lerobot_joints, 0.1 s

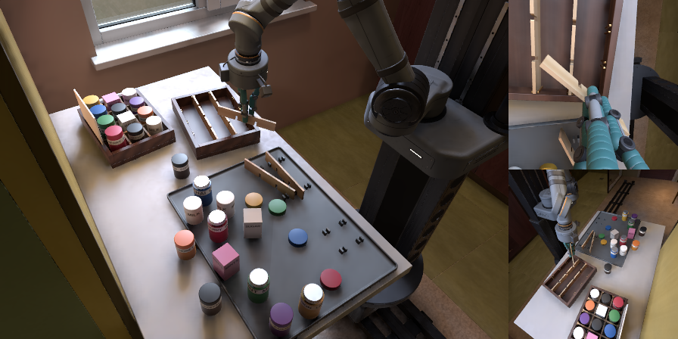R joints -18 75 29 106 -23 48 -13, 390 -287 96, -6 -12 -99, -75 -65 12, 11. Torso joints 717. Camera 853 464 779, -38 -58 -72, -84 53 2
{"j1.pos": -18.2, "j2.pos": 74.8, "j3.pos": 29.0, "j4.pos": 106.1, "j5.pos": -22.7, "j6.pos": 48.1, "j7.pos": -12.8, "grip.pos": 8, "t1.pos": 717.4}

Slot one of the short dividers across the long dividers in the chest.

{"j1.pos": -13.1, "j2.pos": 70.6, "j3.pos": 31.8, "j4.pos": 101.2, "j5.pos": -23.5, "j6.pos": 48.5, "j7.pos": -22.5, "grip.pos": 0, "t1.pos": 717.4}
